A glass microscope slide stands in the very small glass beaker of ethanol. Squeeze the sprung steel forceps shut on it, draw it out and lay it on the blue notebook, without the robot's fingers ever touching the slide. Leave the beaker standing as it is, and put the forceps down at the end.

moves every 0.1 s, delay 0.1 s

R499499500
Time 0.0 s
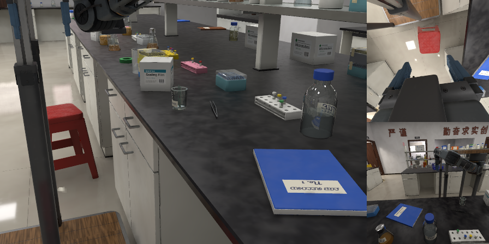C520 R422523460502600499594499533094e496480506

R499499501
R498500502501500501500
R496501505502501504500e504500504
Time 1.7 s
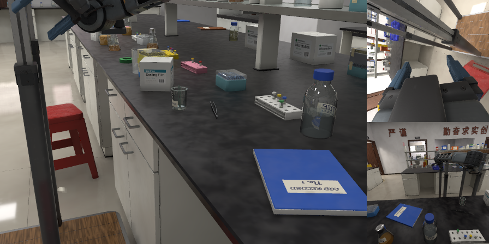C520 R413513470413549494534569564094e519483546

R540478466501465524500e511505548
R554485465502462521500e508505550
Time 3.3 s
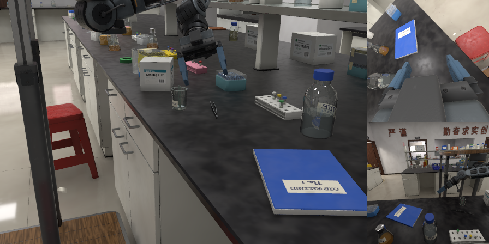C520 R517558494518573434403523499094e511488618

R503520535512493504500e492499513
R501514526509495504500e494499509
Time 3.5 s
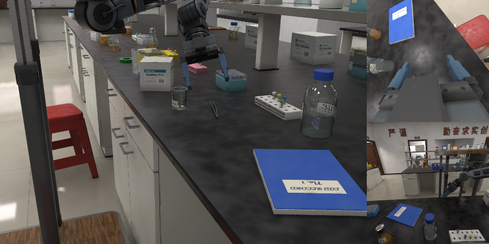C520 R518562502519579441402520496094e509488621

R500508517506496503500e497500505
R499503508503498501500e498498502
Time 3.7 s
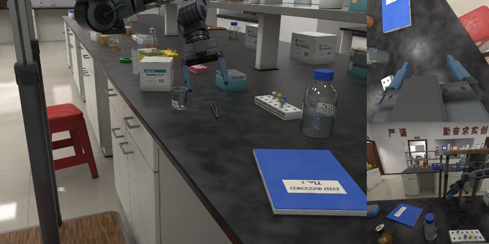C520 R518564506518581445402518494094e508488623

Re500500500
hold
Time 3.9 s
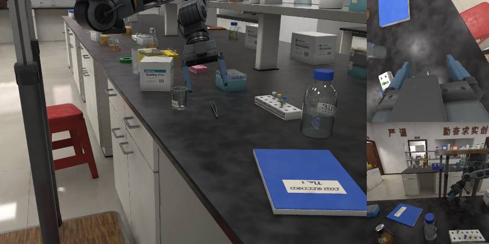C520 R518565507519582447402518493094e508488623

hold
hold
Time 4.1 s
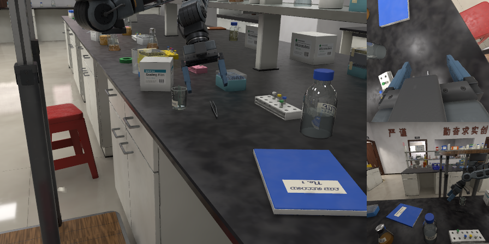C520 R518565507519582447402518494094e508488623

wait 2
R499498499
R499497499
hold
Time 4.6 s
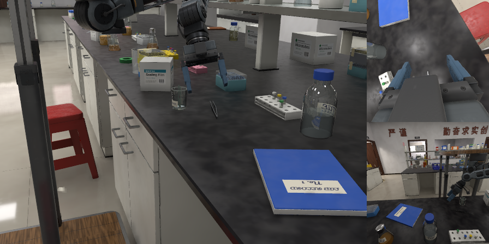C520 R518565507519582447402518494094e508488623

hold
hold
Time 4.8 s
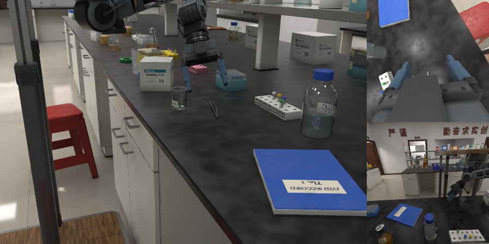C520 R518565507519582447402518494094e508488623

R500500503503500501460e500500499
R502503507506500502460e501500499
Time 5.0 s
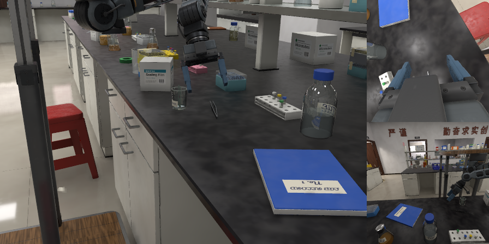C520 R518565507518583448402518494094e508488623

R504506513510500503460e502500497
R506508518513499504500e502494494
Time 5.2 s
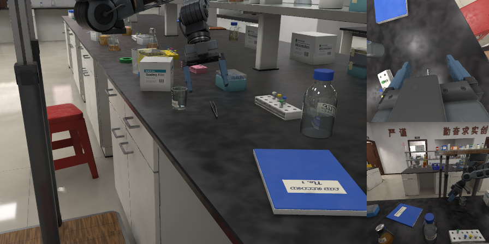C520 R519567511515588456401515495094e509488622

R507509521515499505500e503496493
R507509523517500506460e505502492
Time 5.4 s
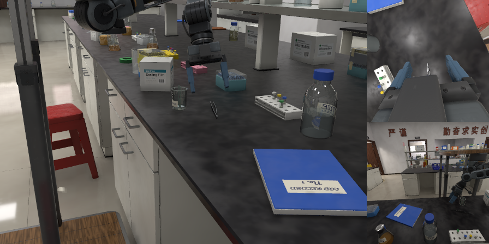C520 R520569515513592464401512496080e509487621

R507510523517500506460
R508509523517499506465
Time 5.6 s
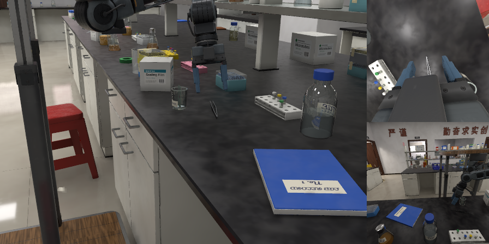C520 R522572521507597479400507497058e510487619

R508508522517499505500e508501487
R506508520515500505500e509511489
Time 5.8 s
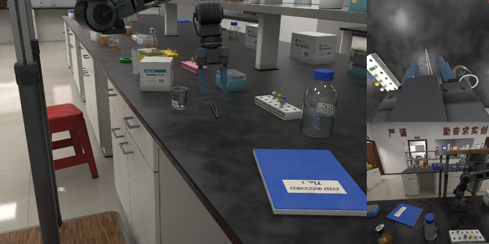C520 R524574526503600491400503498040e512487616

R504505515511500504500e506508493
R502502510508500502500
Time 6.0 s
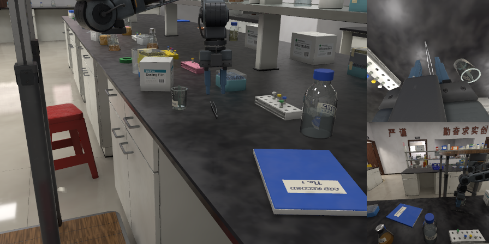C520 R525575528501600496400501498036e513489615

R501500505
hold
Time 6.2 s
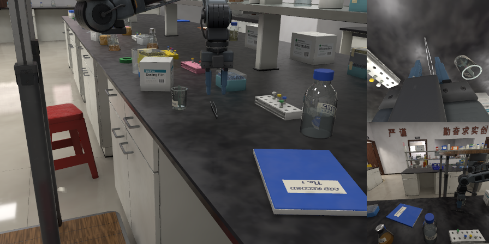C520 R525575530500600500400500498036e514488614

hold
hold
R499505502500500500490
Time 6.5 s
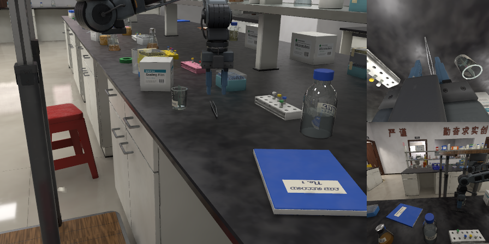C520 R525575530500600500400500498036e514488614

R499513504
R498521507
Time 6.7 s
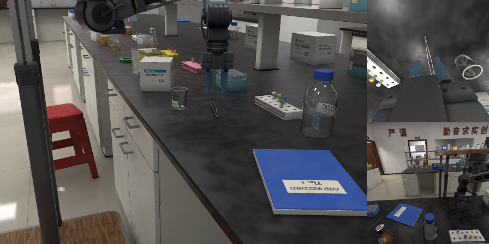C520 R525578531500600500400500498035e514490614

R498526509500499500500e502516504
R498524507e502514503
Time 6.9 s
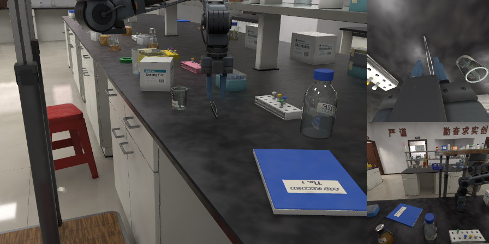C520 R525582532500600500400500498026e514494616

R499519504e502512501
R499513502500500500500e502510499
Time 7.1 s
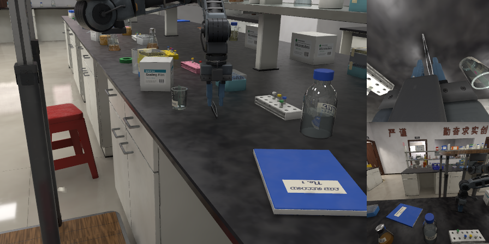C520 R525589534500600500400500497026e515497616

R499507500e502507498
R499502500e501503498
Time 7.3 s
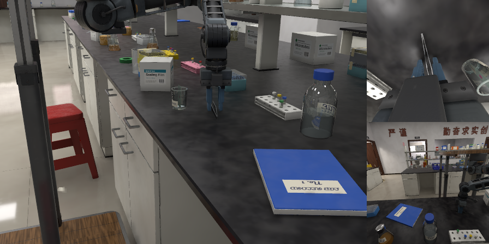C520 R525590534500600500400500497026e515498616

R499500500
hold
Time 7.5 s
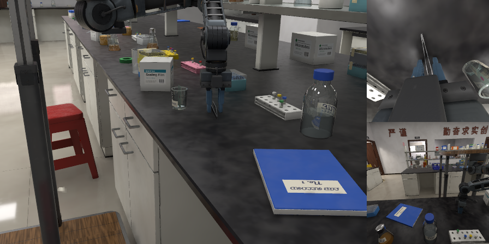C520 R525591534500600500400500497026e515498616

hold
R499498500500500500485
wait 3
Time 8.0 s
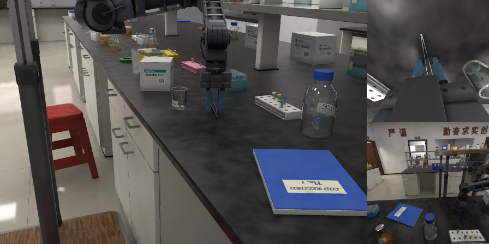C520 R525591534500600500400500497026e515498616

hold
hold
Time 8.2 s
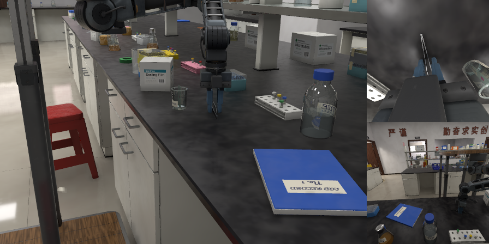C520 R525591534500600500400500497011e515498616

hold
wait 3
R499495499
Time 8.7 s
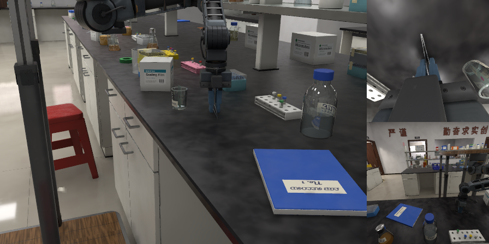C520 R525591534500600500400500497011e515498616

R498489499
R495481496498498500500
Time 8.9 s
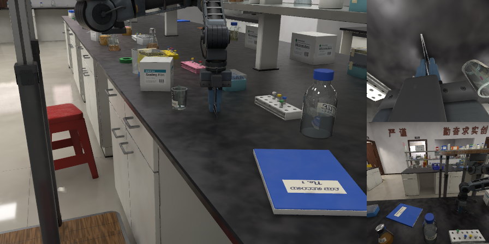C520 R525589534500600500400500497011e515497616

R490473493495496499500
R484467489492493498500e490485510
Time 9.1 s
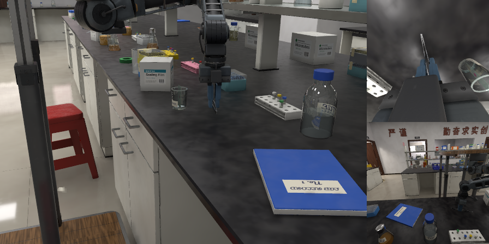C520 R523584532500600497400500494011e513495618

R479464485490491498500e489483510
R475462483488489498500e487483512
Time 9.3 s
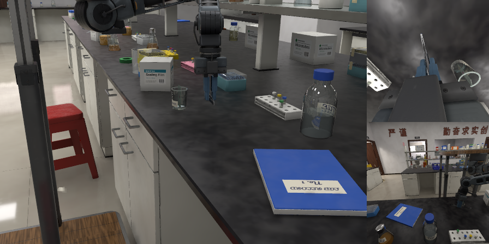C520 R517574528503599487401502485011e511491620

R474462482488489498500
R475464482488490498500
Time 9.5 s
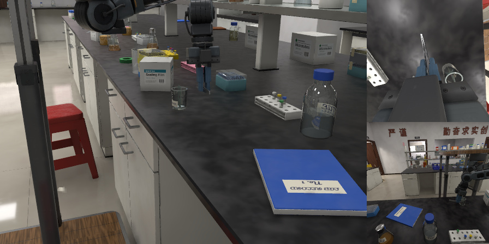C520 R513568525506598481402502478011e508487622

R477468483489490499500e494500510
R482476487491492499500e499513509
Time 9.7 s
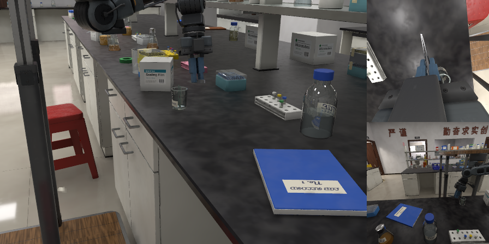C520 R508561522509596473404501471011e507486624

R487486491494495499500e502514506
R493495495496497500500e500506502
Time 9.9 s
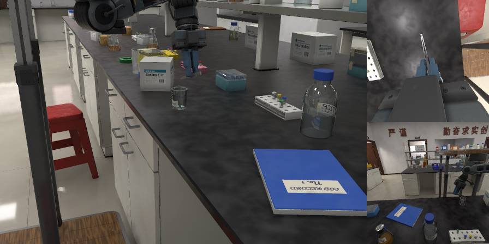C520 R505558519512594469406500466011e507489626

R497500497e500502501
hold
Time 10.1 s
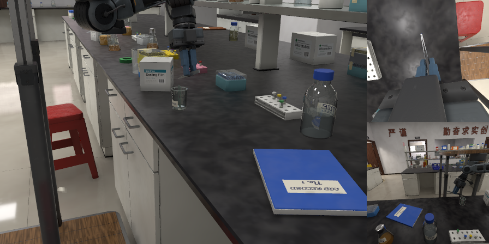C520 R505558519511594468406500465011e507490626

hold
R499499500
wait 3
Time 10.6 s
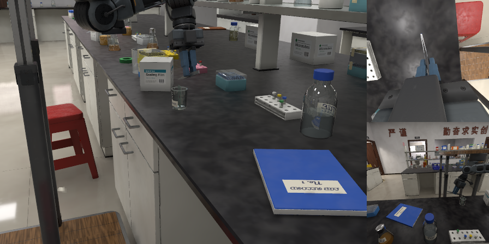C520 R505558519511594468406500466011e507490626

R499502500
R499505500
R499507499
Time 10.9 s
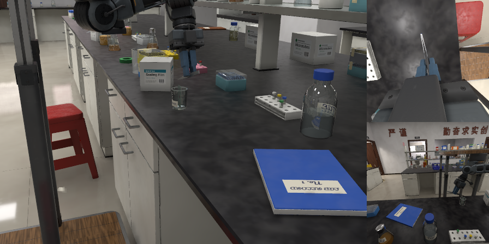C520 R505559519511594468406500466011e507491626

R499508500
R499508500
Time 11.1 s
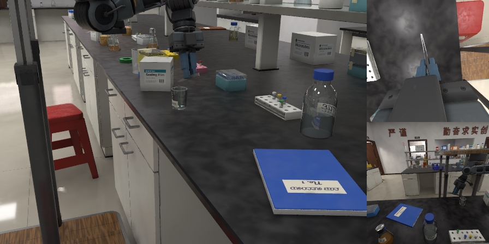C520 R505561519511594468406499466011e508492625

R499507500
R499506500
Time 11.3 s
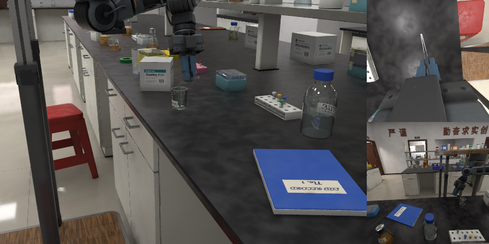C520 R505563519511594468406499466011e508494625

R500503499
R499501499
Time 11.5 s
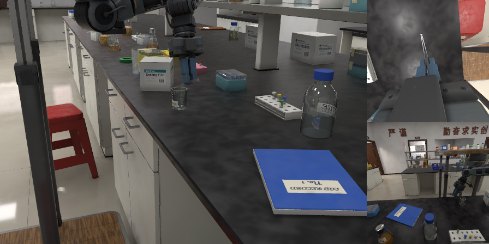C520 R505565519511594468406500466011e509494625

hold
hold
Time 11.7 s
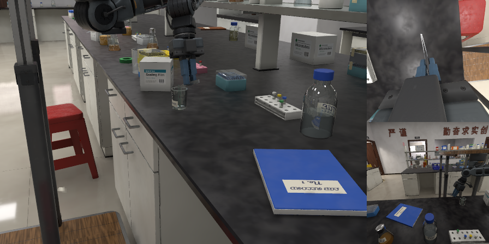C520 R505565519511594468406500466011e509495625

hold
R500498500500500500497
hold
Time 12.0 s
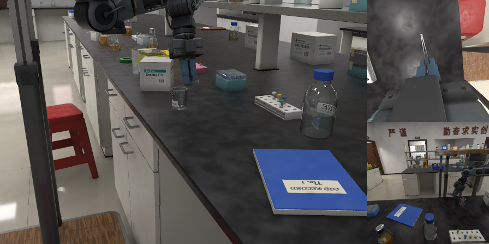C520 R505565519511594468406499466011e509495625

R499499500
hold
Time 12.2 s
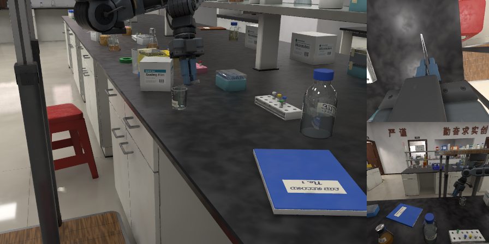C520 R505565519511594468406499466011e509495625

hold
R499498499500500499497
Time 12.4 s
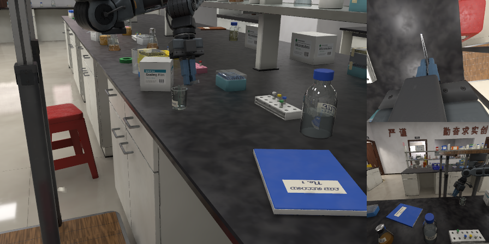C520 R505565519511594468406499466009e509495625

hold
hold
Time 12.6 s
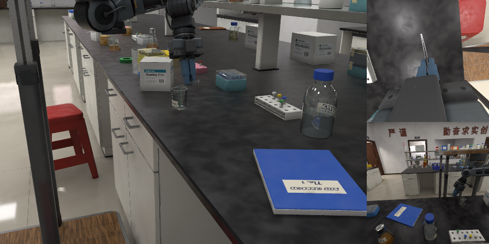C520 R505565519512594468406500466008e509495625

R499495500
R499489500
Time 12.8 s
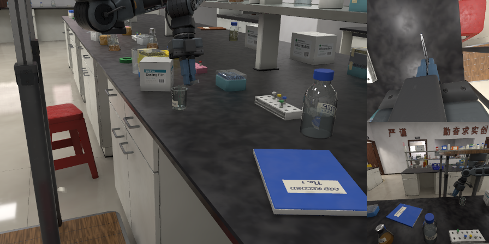C520 R505564519512594468406500466008e509494625

R499480500
R499470499e493480502
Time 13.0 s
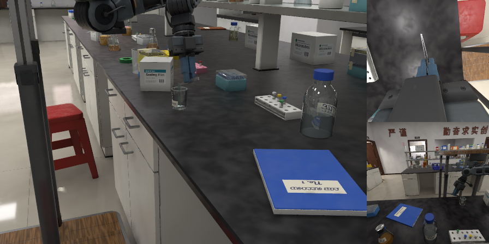C520 R505561519512594468406500466008e508492626

R499464499e491476502
R499462499e491479503
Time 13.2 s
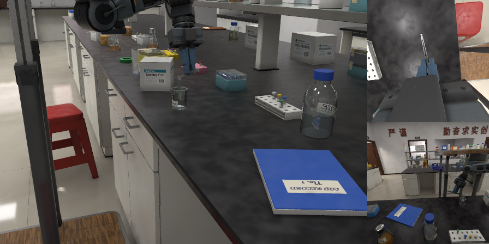C520 R505553519512594468406500466008e506486626

R499467500e492485503
R499476500e496495502
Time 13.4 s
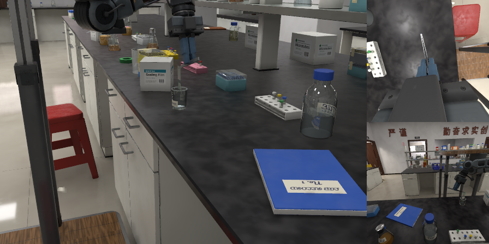C520 R505546519512594468406500466008e504483627

R499486499e501504501
R499493499e502505500
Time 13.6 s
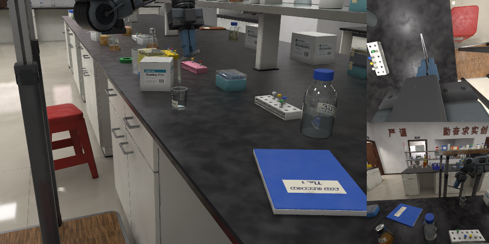C520 R505543519512594468406500466008e504483627

hold
hold
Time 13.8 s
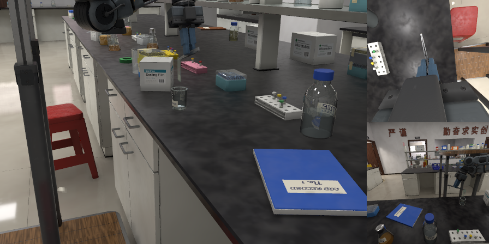C520 R505542519512594468406500466008e504484627

hold
R501498492500502498500
